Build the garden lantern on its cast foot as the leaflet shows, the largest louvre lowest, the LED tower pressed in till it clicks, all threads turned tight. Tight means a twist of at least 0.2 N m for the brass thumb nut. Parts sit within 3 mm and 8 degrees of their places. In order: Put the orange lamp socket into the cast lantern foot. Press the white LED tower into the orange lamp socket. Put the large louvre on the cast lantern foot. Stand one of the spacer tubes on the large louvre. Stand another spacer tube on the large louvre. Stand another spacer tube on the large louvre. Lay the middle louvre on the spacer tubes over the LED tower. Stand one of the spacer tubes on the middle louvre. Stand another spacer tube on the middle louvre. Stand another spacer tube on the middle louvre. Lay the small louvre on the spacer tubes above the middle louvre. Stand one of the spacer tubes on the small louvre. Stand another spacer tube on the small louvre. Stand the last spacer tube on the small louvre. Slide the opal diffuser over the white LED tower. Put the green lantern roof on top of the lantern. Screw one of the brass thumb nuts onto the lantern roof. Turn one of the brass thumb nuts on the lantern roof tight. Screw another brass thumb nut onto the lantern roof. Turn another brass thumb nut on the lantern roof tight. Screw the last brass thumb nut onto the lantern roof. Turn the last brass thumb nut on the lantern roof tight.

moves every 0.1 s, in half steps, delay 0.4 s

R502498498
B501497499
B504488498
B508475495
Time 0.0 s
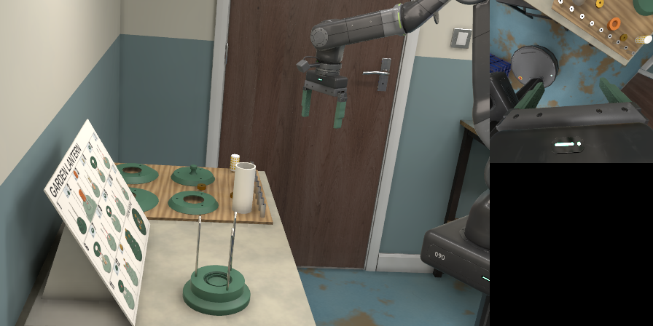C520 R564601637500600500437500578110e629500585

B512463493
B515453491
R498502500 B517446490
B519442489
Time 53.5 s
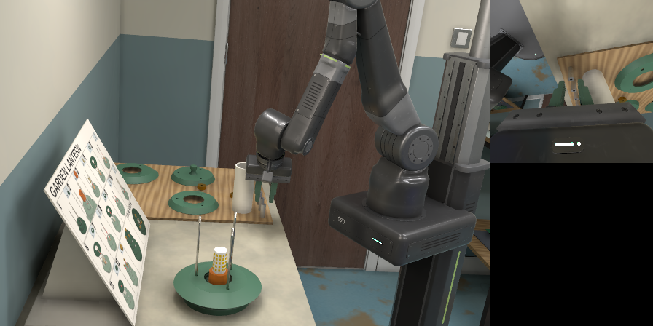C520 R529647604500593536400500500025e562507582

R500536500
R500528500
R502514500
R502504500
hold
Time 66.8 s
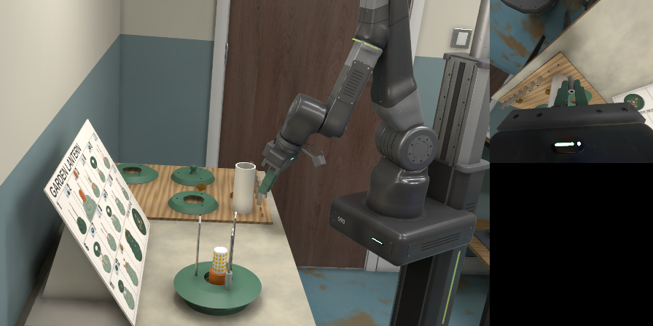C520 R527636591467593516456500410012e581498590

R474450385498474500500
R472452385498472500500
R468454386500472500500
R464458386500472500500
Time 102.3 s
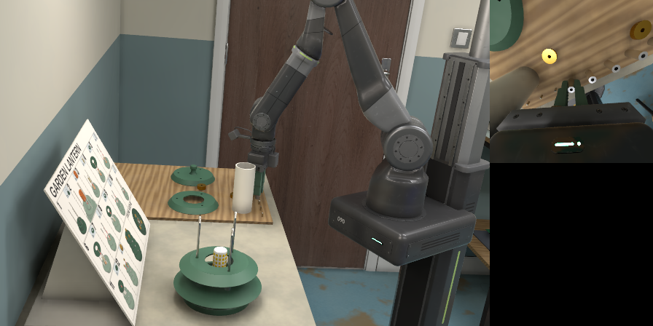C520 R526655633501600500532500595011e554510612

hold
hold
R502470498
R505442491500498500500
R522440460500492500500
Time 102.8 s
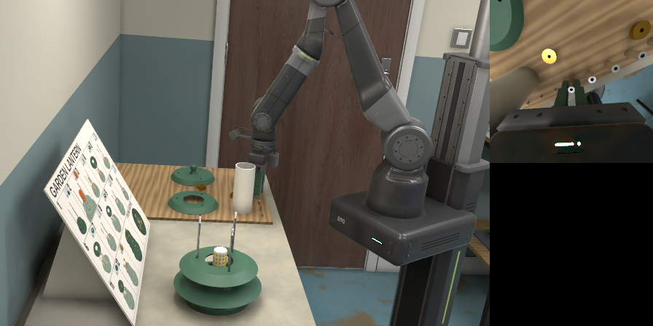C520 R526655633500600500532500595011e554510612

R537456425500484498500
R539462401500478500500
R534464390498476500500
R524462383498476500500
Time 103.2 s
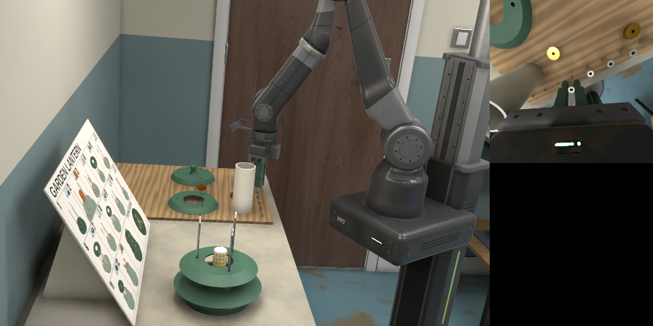C520 R527647631500600500531500595011e560506611

R514460380498476498500
R506460382498476498500
R500460381498476500500
R492460382498474500500
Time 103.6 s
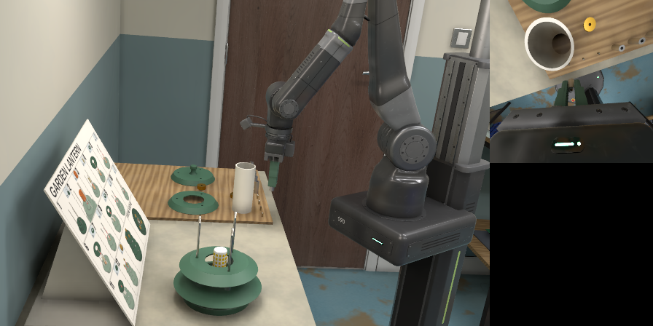C520 R534639610500600501516499599011e575499600

R484460381498474498500
R476460382498476498500
R472460383498476500500
R464460386498476500500
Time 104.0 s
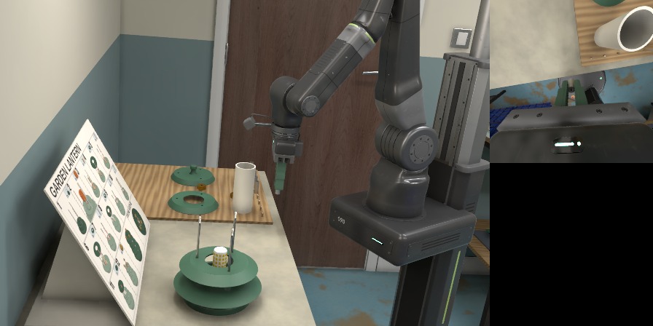C520 R535630584499600501497499600011e587496592

R458462387498476500500
R451464390498476498500
R445464393500476500500
R437466396500476500500
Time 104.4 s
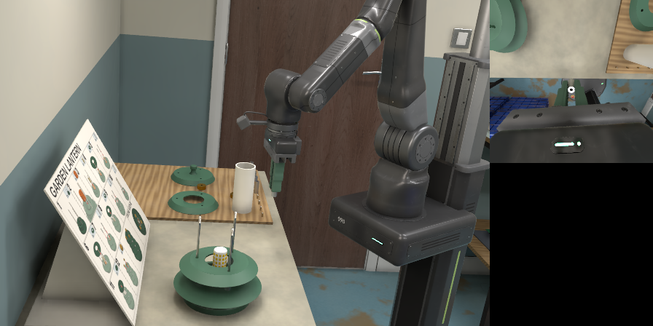C520 R530621559500600501479499598011e590496585

R434470401498476500500
R425476406498476500500
R420480413498476500500
R416488426498478500500
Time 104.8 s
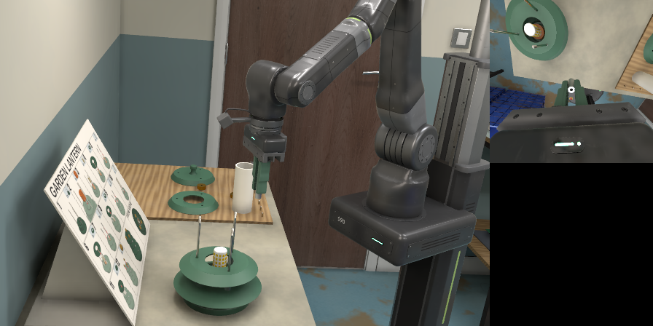C520 R519613535500600501462499592011e584500575

R420498440498480502500
R446516464500486502500
R476526486
R492518499498498500500
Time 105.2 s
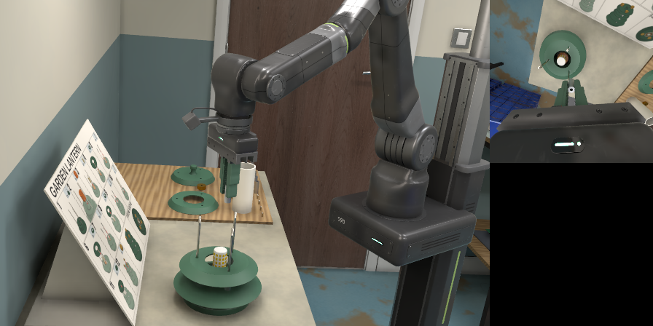C520 R502609515501600500446500584011e573508563

hold
hold
hold
hold
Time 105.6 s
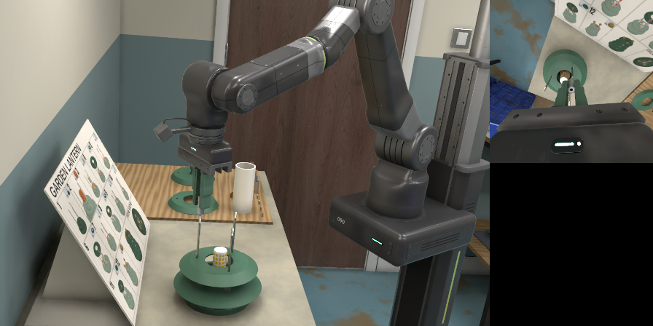C520 R492612508500600501439500579011e564517555

hold
R503498504
hold
R503498504
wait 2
R500502502
R500508502
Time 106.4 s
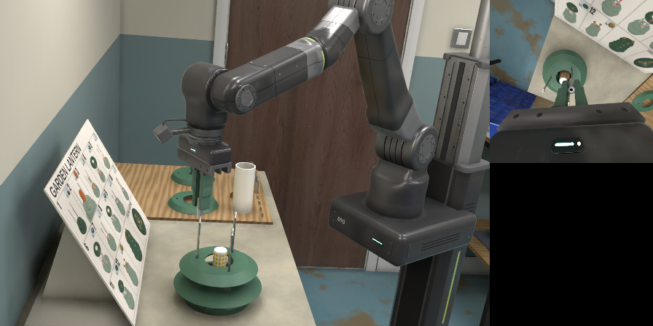C520 R492612508500600500438500579011e564517555

R502510502
R502508502
hold
hold
hold
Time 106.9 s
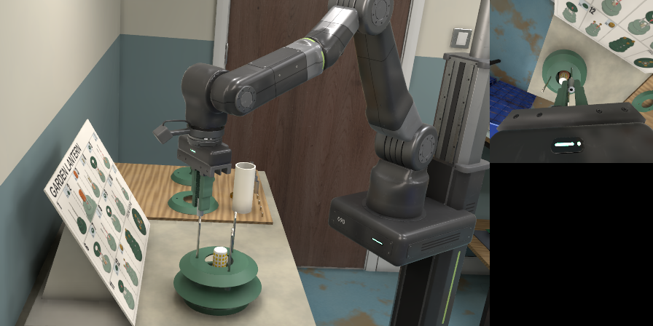C520 R492613509500600500438500579011e563518555

R502526502
R502556502
R500578500
R500582500
R502570502
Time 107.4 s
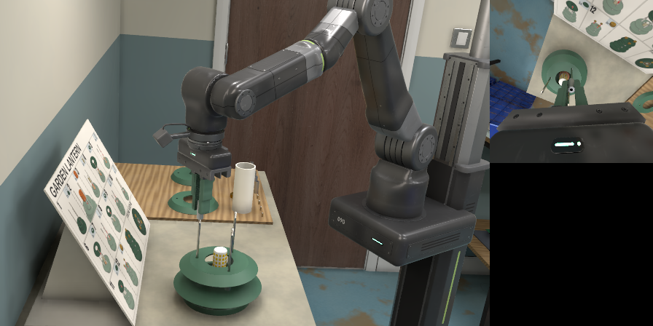C520 R492615509500600500438500579011e563518555

R502546502500500502510
R502522502
hold
hold
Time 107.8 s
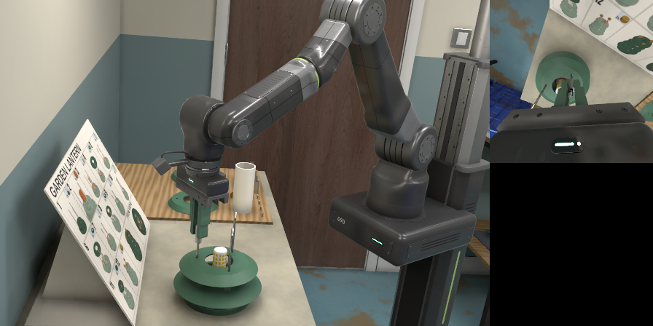C520 R492630509501600500438500579011e559523551

hold
hold
R500470502
R500442502
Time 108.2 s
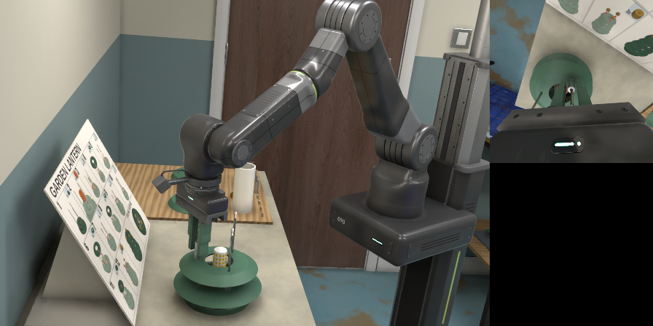C520 R492636509500600500438500579021e557525549

R502416502
R503408506
R506420525500506500500
R514442552500512500500
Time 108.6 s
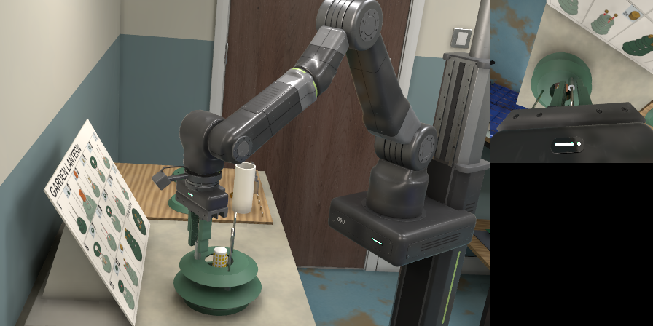C520 R492633508500600500438500579021e558525549

R521464586500518500500
R530478613500524498500
R532486627500526498500
R532490629500526500500
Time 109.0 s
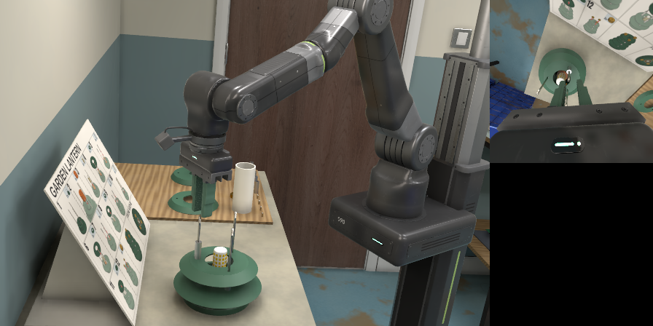C520 R493616512500600500441500581021e563517555

R534492626500526500500
R534496626502526500503
R532498627502526500500
R532500627502526500500
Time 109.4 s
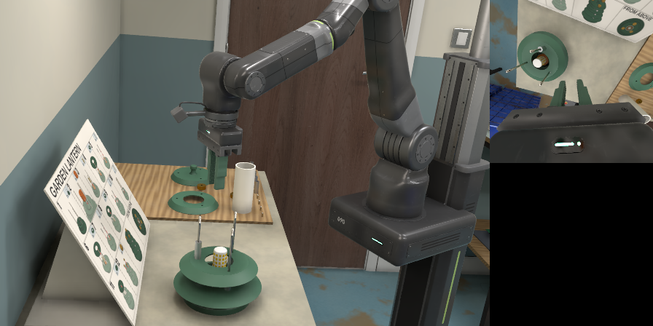C520 R499611536500600499456501590021e570507569

R534504628502526500500
R534508628502526500500
R534510626500526500500
R531512625500526500500
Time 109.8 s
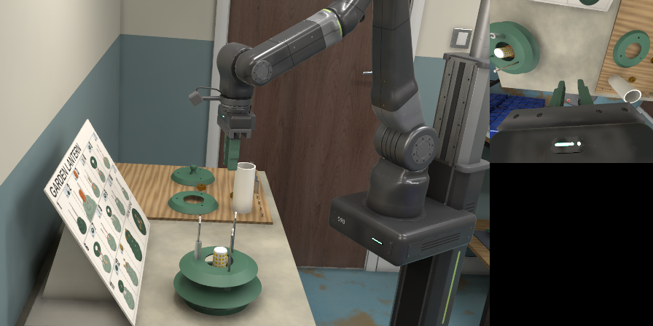C520 R506610564500600499474501597024e578500583

R531518625502528500500
R531524625504526499500
R531532623502526500500
R529540621502526500500
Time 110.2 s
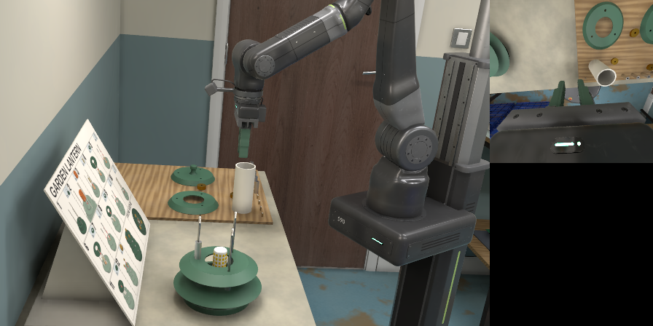C520 R513612591500600499494501600024e584496594

R528552615502526500500
R527566607502526500500
R522584590502526500500
R517598568502526500500
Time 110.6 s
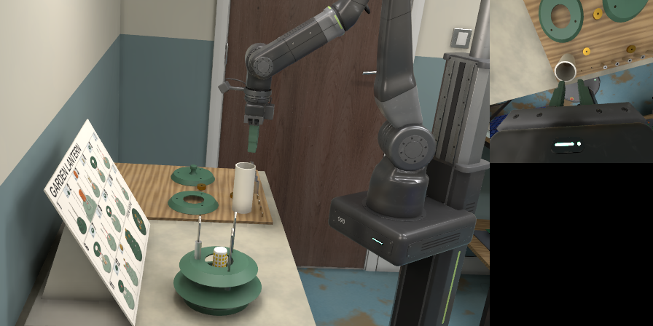C520 R519618618500600499514501599024e585496602

R510592539502520502500
R505572517502512502500
R503540504502506500500
R500514500
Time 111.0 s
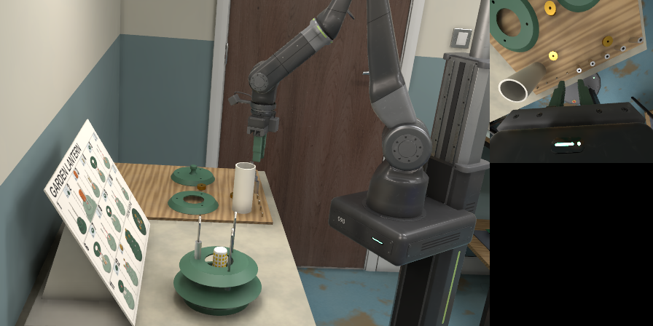C520 R525634639500600499534501594024e574500611

hold
hold
hold
hold
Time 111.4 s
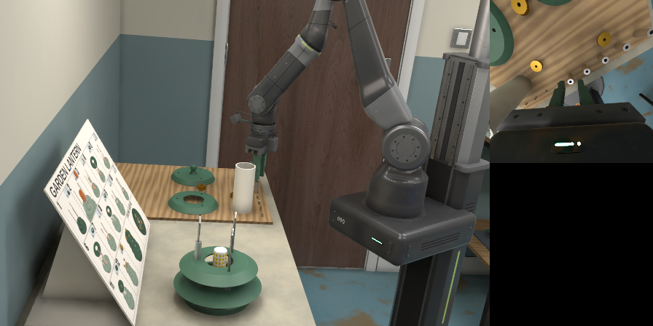C520 R526647643500600499542500591024e561507617

R502500498
R501500496
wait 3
R502516500
R502532500
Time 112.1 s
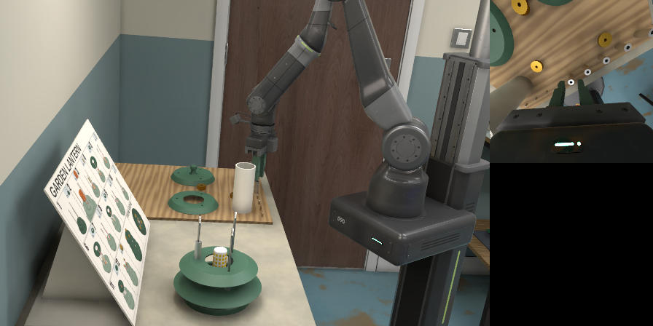C520 R525647643500600500541500591024e560507617

R502534498
R502528498
hold
R502504500
hold
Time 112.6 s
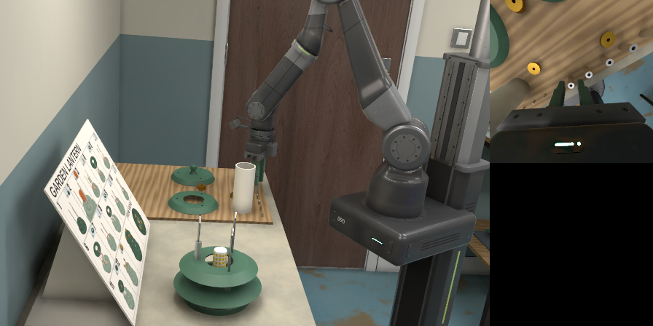C520 R525652643500600500541500591024e557509618

R502500500500500500482
hold
hold
hold
hold
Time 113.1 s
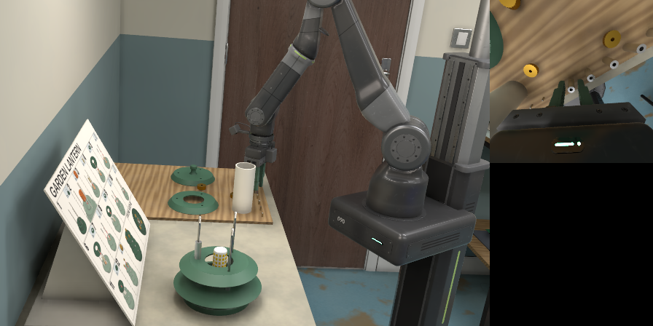C520 R525655643500600500541500591024e554511619

hold
hold
hold
R502466498
R503434491500496502500
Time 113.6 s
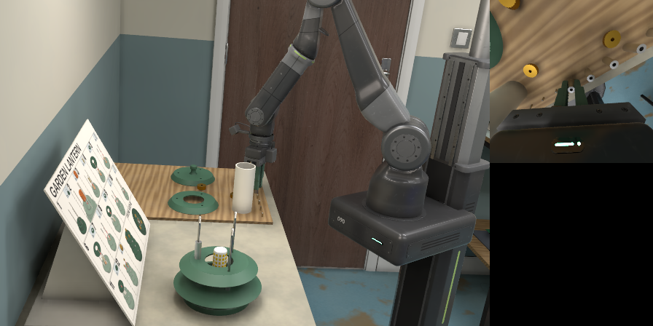C520 R525655643500600500541500591011e554512619

R517424463500488502500
R528432431500478500500
R528442405500474498500
R525448389500472498500
R520454380500470500500
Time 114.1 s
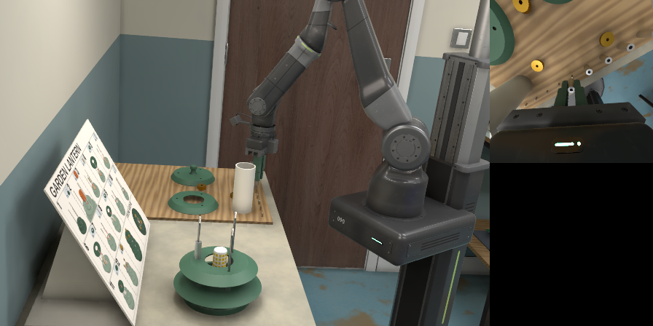C520 R526646641499600500539500592011e560507617

R513456377498470500500
R507458377498470498500
R501460376498470498500
R497462375498470500500
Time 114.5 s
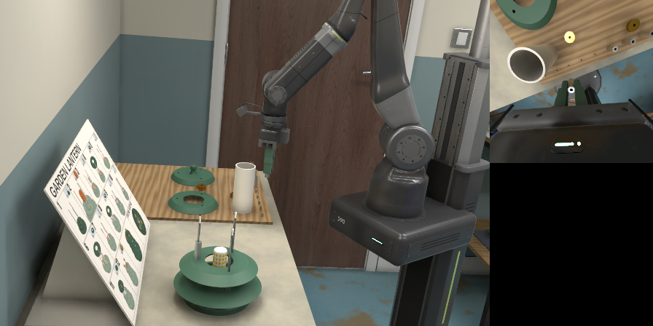C520 R531633620500600501520499598011e577498605

R493462376498470500500
R487462377498470498500
R481464375498470498500
R476468374498470500500
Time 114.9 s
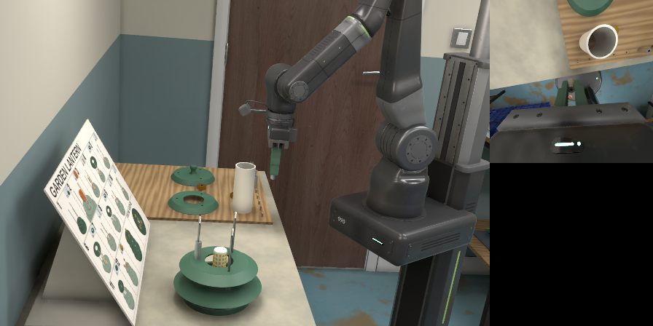C520 R533625594500600501498499600011e590495596

R473470377498470500500
R467470378498470500500
R461472379498472498500
R455478379500470498500
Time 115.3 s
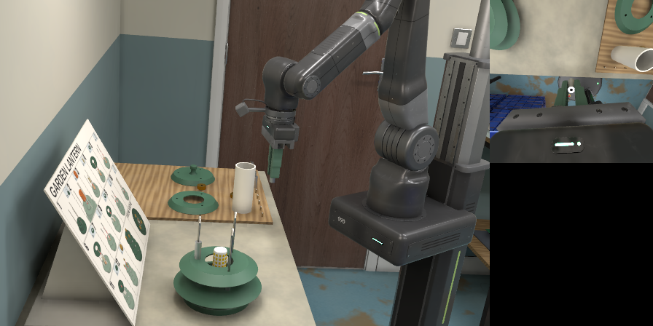C520 R529616567500600501476499597011e593495591

R449482382500470500500
R445490391498472500500
R445500407498476500500
R461518441498484500500
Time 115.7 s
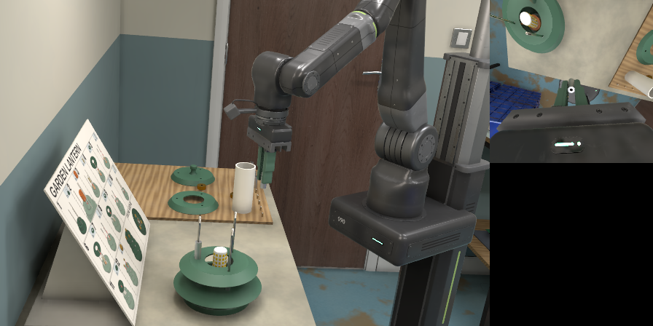C520 R522610541500600500455500589011e588497580

R482528474498492502500
R495518495498496502500
hold
R500500502
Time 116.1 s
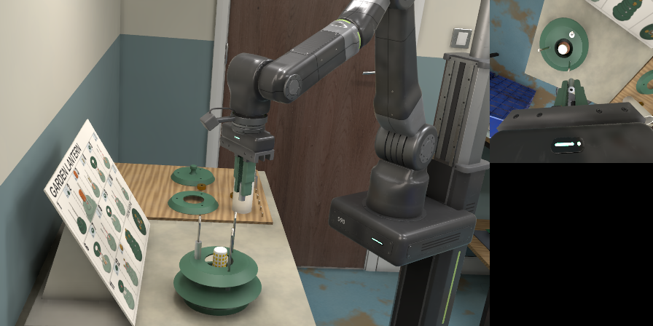C520 R511609519501600501438500579011e578505566

hold
hold
hold
hold
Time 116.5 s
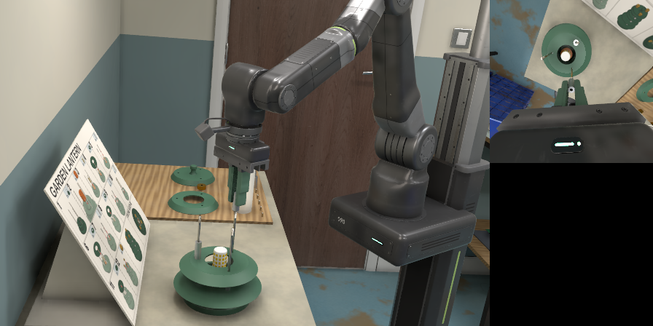C520 R509613517500600500436500577011e575508563

R501498504
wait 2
R502498502
hold
R502500502
R502504502
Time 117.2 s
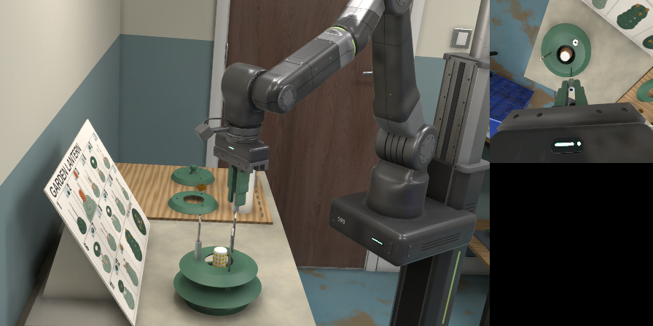C520 R509613517500600500436500577011e575508563

R502508502
R500508502
R500506502
hold
R502500502
hold
